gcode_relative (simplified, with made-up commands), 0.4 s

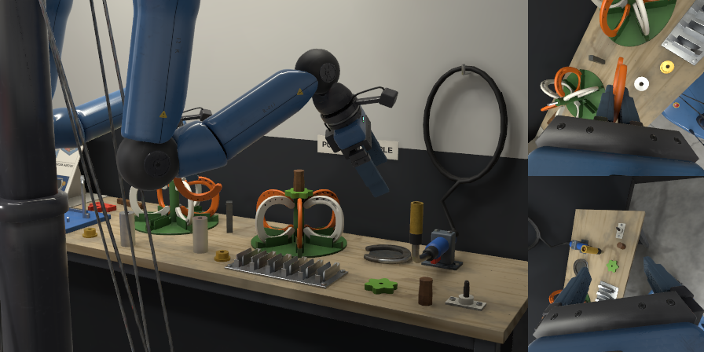R 419 -301 271, 55 -14 -83, -68 -66 -34, 94. L 396 263 184, 48 8 -87, -64 -65 -41, 13. Base. Camera -567 -1189 544, 62 76 -21, 77 -63 -1

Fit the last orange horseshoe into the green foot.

T2 G91 G1 X-13.7 Y87.4 Z-2.9 A-4.2 B4.2 C23.3 S0.2
